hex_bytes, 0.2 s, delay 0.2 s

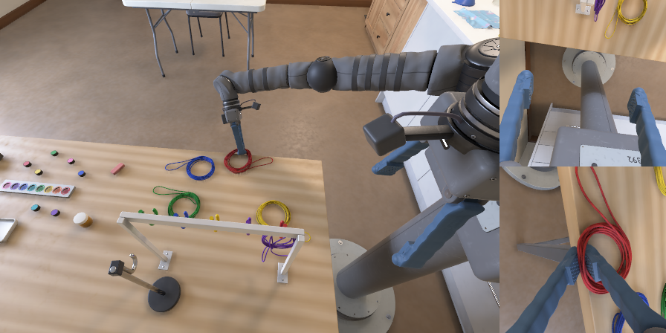R -31 698 579, 21 76 -61, -7 -61 -79, 1. L 206 302 144, 0 100 0, 12 0 99, 124. Camera 707, 0 81 59, 100 0 0

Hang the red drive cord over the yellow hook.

82198477F82D7D57EEFFF800800800800800800000
